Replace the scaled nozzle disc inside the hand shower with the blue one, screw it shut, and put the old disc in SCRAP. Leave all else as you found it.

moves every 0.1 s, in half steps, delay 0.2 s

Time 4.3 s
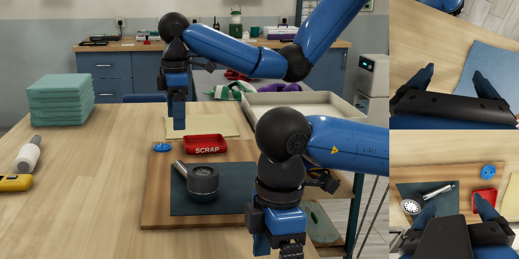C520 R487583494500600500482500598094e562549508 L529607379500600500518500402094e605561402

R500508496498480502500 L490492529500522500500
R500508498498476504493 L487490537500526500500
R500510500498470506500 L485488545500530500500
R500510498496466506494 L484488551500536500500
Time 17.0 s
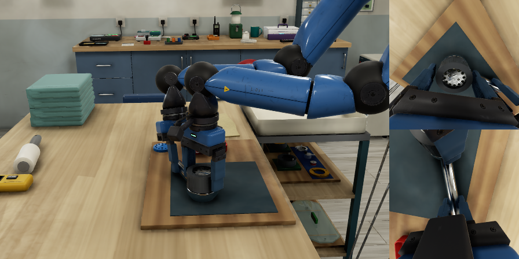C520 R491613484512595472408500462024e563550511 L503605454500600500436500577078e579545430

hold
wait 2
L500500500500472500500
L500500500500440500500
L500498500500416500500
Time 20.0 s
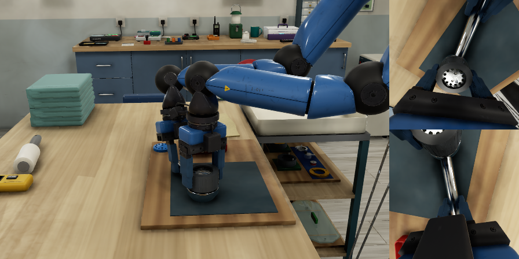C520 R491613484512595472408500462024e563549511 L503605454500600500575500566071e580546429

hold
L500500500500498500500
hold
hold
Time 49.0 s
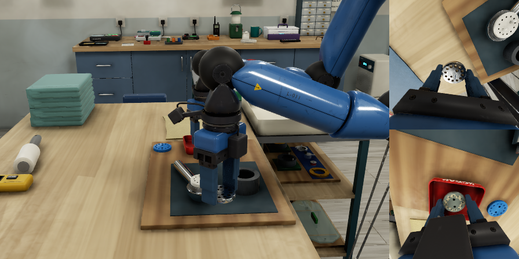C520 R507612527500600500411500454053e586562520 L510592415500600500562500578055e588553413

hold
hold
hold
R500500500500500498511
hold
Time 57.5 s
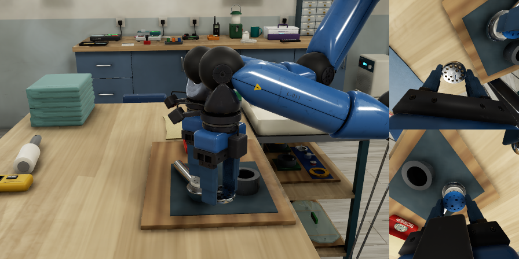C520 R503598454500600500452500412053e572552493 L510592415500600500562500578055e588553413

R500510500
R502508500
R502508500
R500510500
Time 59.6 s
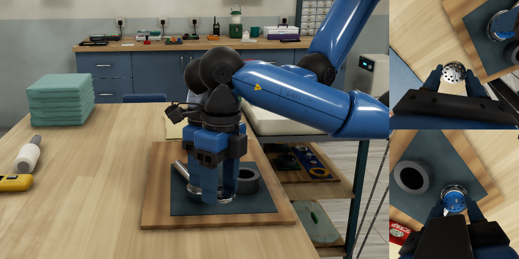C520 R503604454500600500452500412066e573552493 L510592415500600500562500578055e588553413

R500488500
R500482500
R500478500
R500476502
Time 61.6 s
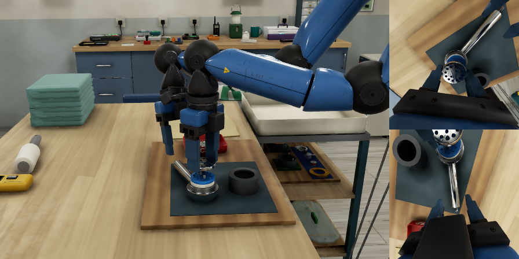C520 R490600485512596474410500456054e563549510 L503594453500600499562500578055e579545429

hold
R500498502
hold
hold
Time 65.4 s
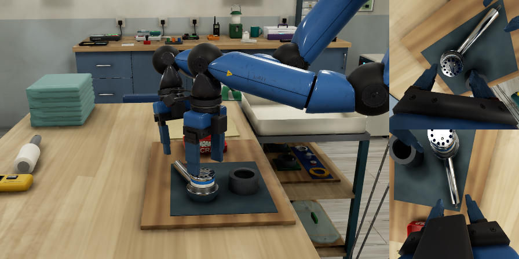C520 R489601487512595472408501462054e562549512 L506596455500600500562500578077e580546430

L580504530500500500505
L568508525
L547512519
L531514512
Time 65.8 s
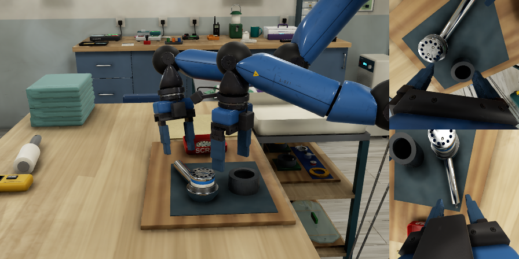C520 R489601487512595472408500462054e562549512 L523597461499600500562501578092e595555430

L519516507
L510510503
hold
hold
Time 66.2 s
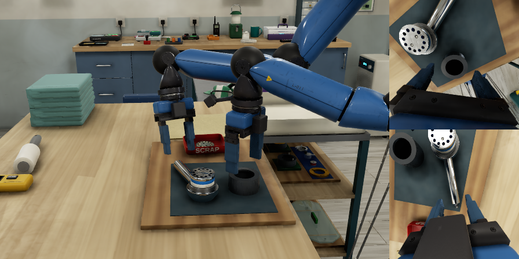C520 R489601487512595472408501462054e562549512 L528600463500600500562500578092e599557429

hold
hold
R502510496 L500512500
R504522494 L500524500500500500496
R505532492 L500534500
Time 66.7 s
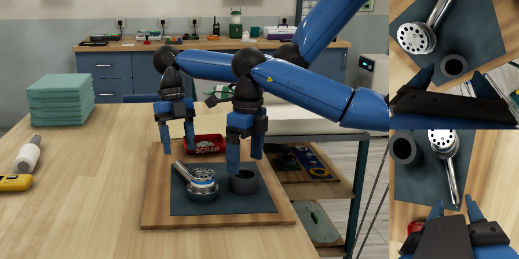C520 R489601487512595472408500462054e562549512 L528600463500600500562500578092e599557429

R503534490500500502500 L500538500500500500493
R505532490 L500536500
R505528492 L500530500
R504522494 L502522500
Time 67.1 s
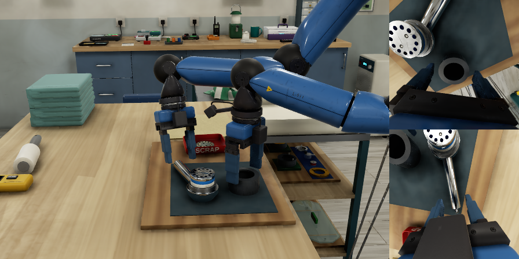C520 R490608485512595472408500462054e563549511 L528608463500600500562500578086e599558429

R502516496 L502516500
hold
L500502500
R500498500500500500460 L500500500500500500474
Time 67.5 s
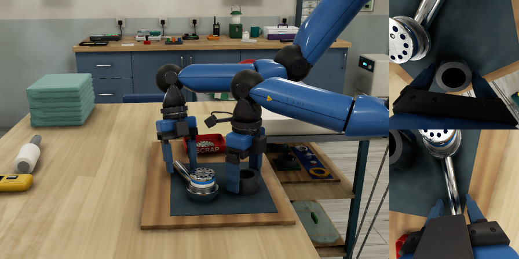C520 R491613484512595472408500461054e563550511 L528612463500600500562500578085e600558429

R500500500500500500460
R500500498500500500460
R500500500500500500462
R500498500
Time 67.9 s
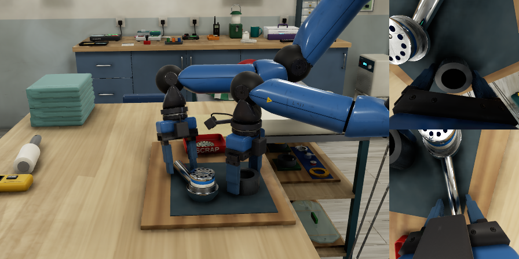C520 R491613484512595472408500461050e563550511 L528613463500600500562500578075e600558429

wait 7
R500498500
hold
hold
L500480500
L500458500
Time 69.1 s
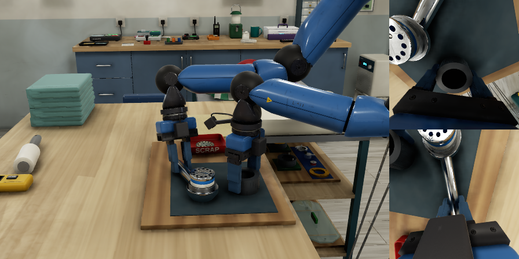C520 R491613484512595472408500461024e563549511 L528613463500600500562500578071e600558429

L498442498
L494436496
L473440490
L451448481
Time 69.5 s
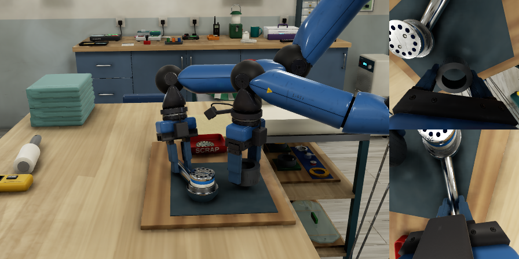C520 R491613484512595472408500461024e563549511 L527603463500600500562500578071e598557429

L430466473
L418484470
L430492473
L448494480
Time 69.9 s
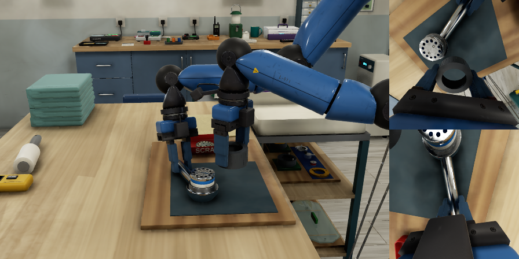C520 R491613484512595472408500461024e563549511 L515594458500600500562500578071e586550430

L465496486
L475496490
L488496495
L496498498
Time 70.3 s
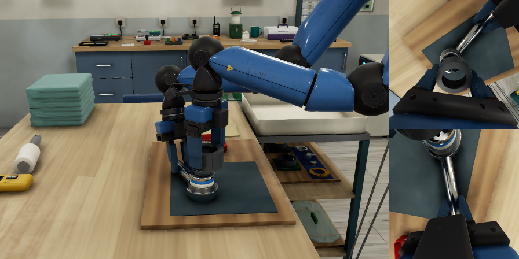C520 R490613484512595472408500461024e563549511 L504593454500600500562500578071e579545430

hold
hold
hold
hold
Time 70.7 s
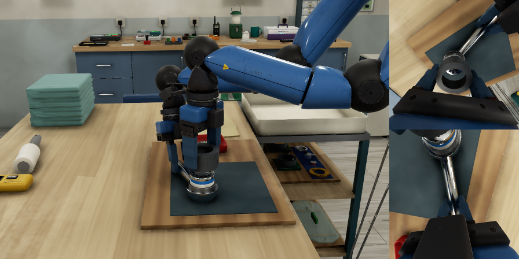C520 R491613484512595472408500462024e563549511 L503593454500600500562500578071e579545430

hold
L500506500
L500514500
L500520500
L502524500
L502530500
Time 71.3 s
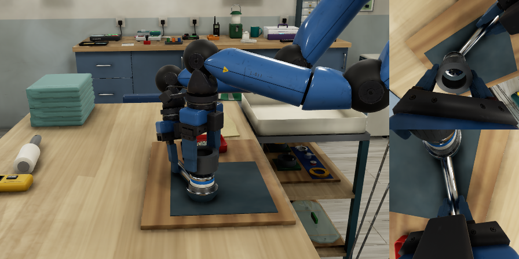C520 R491613484512595472408500462024e563549511 L503595454500600500562500578071e579545430

L502532500
L500528502
L500520502
L500514500
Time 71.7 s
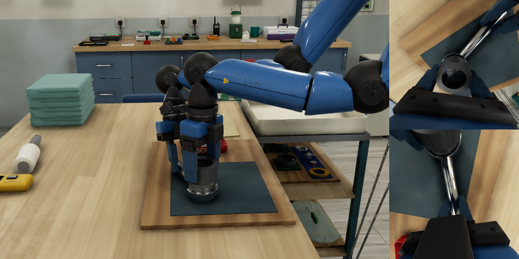C520 R491613484512595472408500462024e563549511 L503602454500600500562500578071e579545430

L500510500
hold
hold
hold
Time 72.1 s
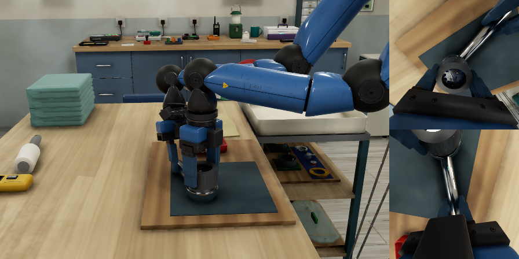C520 R491613484511595472408500462024e563549511 L503604454500600499562500578071e579545430

L502508500
L502506498
hold
L500504500
L502504500
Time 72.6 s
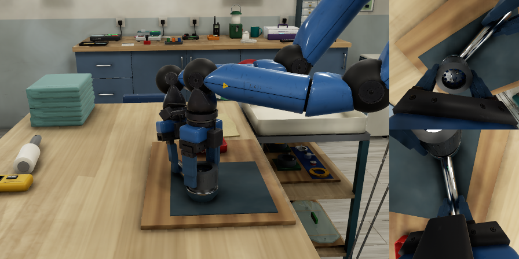C520 R491613484511595472408500462024e563550511 L503604454500600499562500578071e579545430

L504504500
hold
hold
L500500500502500500500
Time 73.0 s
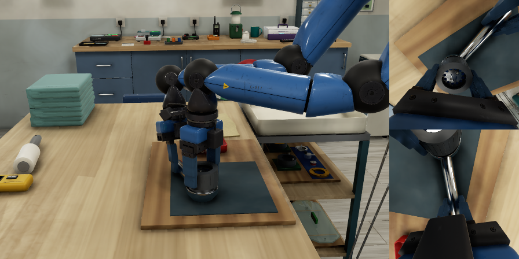C520 R491613484512595472408500461024e563550511 L503604454500600500562500578071e579545430

L500502500
L500504500502500502500
hold
L500506500502500502500
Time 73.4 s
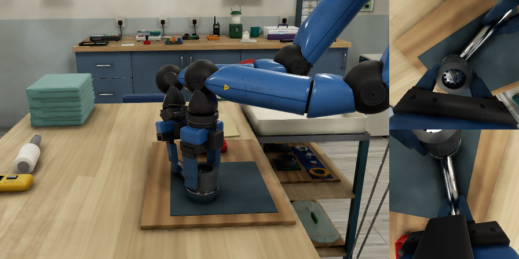C520 R491613484512595472408500461024e563549511 L503604454499600500562500578071e579545429

hold
L500506500502500502500
hold
L500504500500500502500
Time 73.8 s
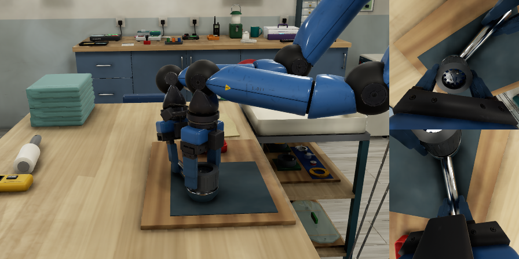C520 R491613484512595472408500462024e563549511 L503604454499600501562500578071e580546429

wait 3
L502504500
L502504498
L500506496
L498504498
hold
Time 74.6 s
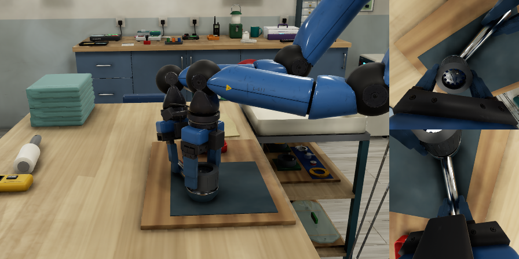C520 R491613484511595472408500461024e563550511 L503604454498600501562501578071e580546429

hold
L496506500
hold
L500504502
hold
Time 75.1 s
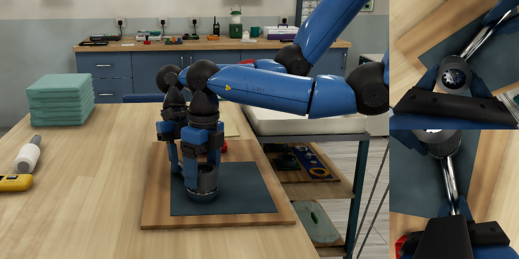C520 R491613484511595472408500462024e563549511 L503604454498600501563500578071e580546429

L502504504
hold
L506504502
L506504502
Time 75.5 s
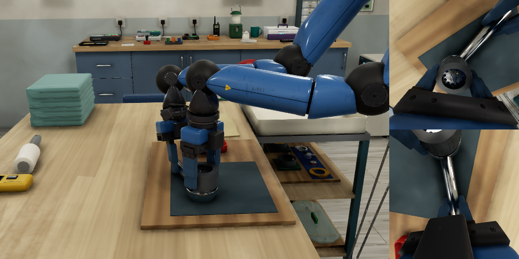C520 R490613484511595472408500462024e563550511 L503604454498600500562501578071e580546429

L506504502
L504504500
L502504498
L502504496
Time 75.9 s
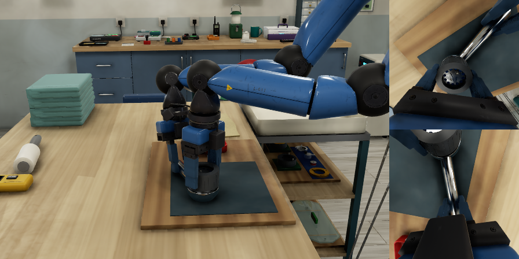C520 R491613484512595472408500461024e563550511 L503604454498600500562501578071e581546429

L500506494
L498506494
L497504492
L495504492
L493506492
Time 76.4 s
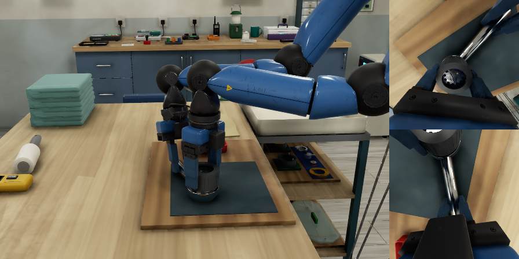C520 R491613484512595472408500461024e563549510 L503604454498600501563500578071e580546429

L494504494
L496504498
hold
L496504500
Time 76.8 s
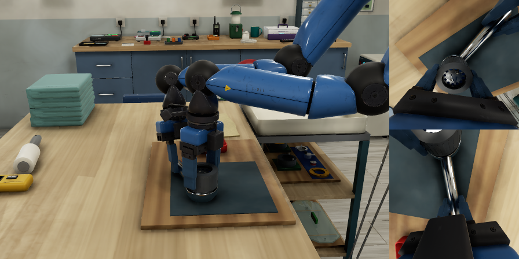C520 R490613483511595472407500463024e563549510 L502604453498600501563500578071e580546429

L498504502
L498504504
L500504506
L501504508
L503504508
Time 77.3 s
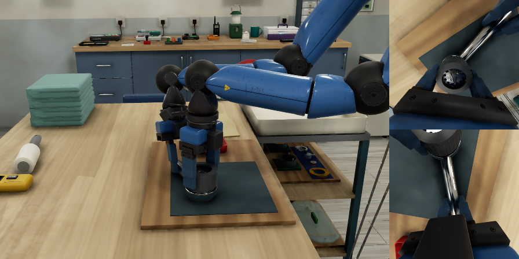C520 R490613484511595472407500463024e563549511 L502604454498600501562501578071e580545429

L505504508
L505504508
L507504508
L506504506
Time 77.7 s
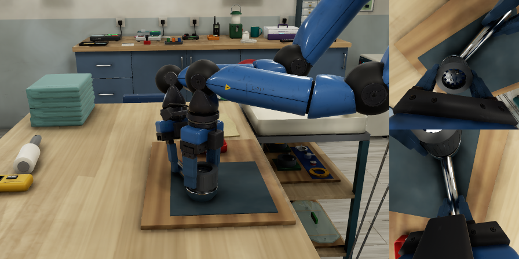C520 R490613484511595472408500462024e563549511 L503604454498600500562501578071e580546430

L504504504
L502504500502498500500
L502504498
hold
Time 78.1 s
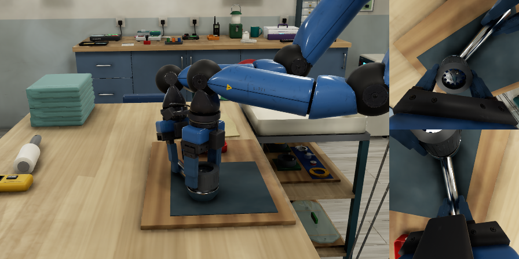C520 R491613484512595472408500461024e563549511 L503604455498600501562501579071e581546429

L500504498
L500504498
hold
L502504498
L504504500
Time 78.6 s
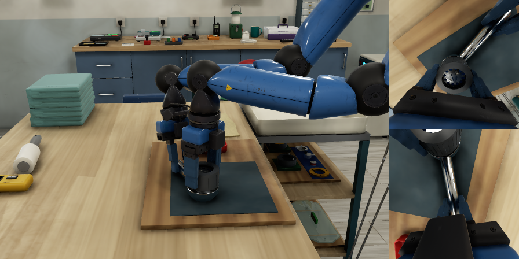C520 R491613484512595472408500461024e563549511 L503604454498600501562500579071e580546429

hold
L506504498
hold
L506506498
L506506496
